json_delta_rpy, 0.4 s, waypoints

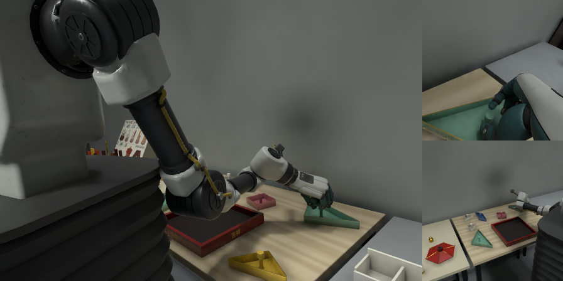R 577 -348 45, 40 -13 -91, 9 -98 18, 13, tips 15 27 125, 15 67 126, 6 43 74, -10 40 66, -22 39 60. Base. Camera -263 -488 408, 85 51 -17, 50 -86 -9

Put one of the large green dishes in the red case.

{"arm": {"position": {"x": -0.1, "y": -0.6, "z": -2.9}, "grip": 0.01, "thumb": {"thumb_x": 0.1, "thumb_y": 8.1, "thumb_z": 0.0}, "index": {"index_x": 0.1, "index_y": -9.1, "index_z": 0.1}, "middle": {"middle_x": -0.1, "middle_y": -0.6, "middle_z": 0.6}, "ring": {"ring_x": -0.5, "ring_y": 0.0, "ring_z": 0.1}, "little": {"little_x": 1.0, "little_y": 0.1, "little_z": 0.0}}}
